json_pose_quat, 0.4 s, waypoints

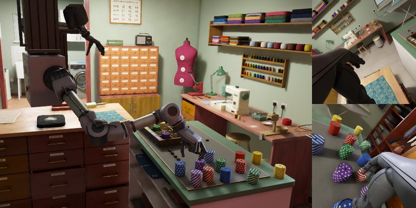R 509 -670 1013, 0 0 -100, 70 -71 0, 59, tips 15 10 124, 24 83 125, 5 83 125, -11 40 66, -27 38 60. L 416 414 1378, 0 0 -100, -100 0 0, 96, tips 15 12 123, 26 -105 124, 5 -106 125, -16 -106 122, -40 -102 103. Base. Camera -234 -1642 1545, 48 84 -24, 87 -49 3
{"right": {"position": [0.509, -0.670, 1.013], "rotation": [0.001, 0.924, 0.381, 0.000], "gripper": 0.059, "thumb": [0.015, 0.010, 0.124], "index": [0.024, 0.083, 0.125], "middle": [0.005, 0.083, 0.125], "ring": [-0.011, 0.040, 0.066], "little": [-0.027, 0.038, 0.060]}, "left": {"position": [0.416, 0.414, 1.378], "rotation": [0.000, -0.707, 0.707, 0.000], "gripper": 0.096, "thumb": [0.015, 0.012, 0.123], "index": [0.026, -0.105, 0.124], "middle": [0.005, -0.106, 0.125], "ring": [-0.016, -0.106, 0.122], "little": [-0.040, -0.102, 0.103]}, "base": [0.000, 0.000, 0.000]}

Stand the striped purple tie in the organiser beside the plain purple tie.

{"right": {"position": [0.509, -0.671, 1.014], "rotation": [0.001, 0.924, 0.381, -0.001], "thumb": [0.015, 0.009, 0.124], "middle": [0.005, 0.084, 0.125], "ring": [-0.012, 0.040, 0.065], "little": [-0.027, 0.038, 0.059]}, "left": {"position": [0.416, 0.414, 1.377]}, "base": [0.083, 0.001, -0.149]}
